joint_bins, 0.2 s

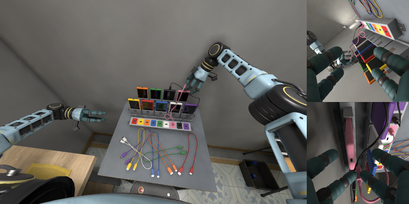R joints 89 19 -83 38 107 -91 -159, 615 -138 227, -10 38 -92, -100 -2 10, 46, tips 19 -35 130, 19 27 131, -19 10 131, -19 -9 130. L joints 12 76 -37 77 160 -83 -152, 406 333 150, 11 -97 -21, 58 23 -78, 43, tips 19 30 131, 19 -29 131, -19 -30 131, -19 30 131. Torso joints 745. Base. Camera 132 12 623, 66 8 -75, 13 -99 0

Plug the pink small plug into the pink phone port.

127 136 127 145 125 136 146 105 128 128 128 128 128 128 128 128 128 128 128 128 128 128 128 128 128 128 128 99 128 128 128 128 128 128 128 128 128 128 128 128 128 128 128 128
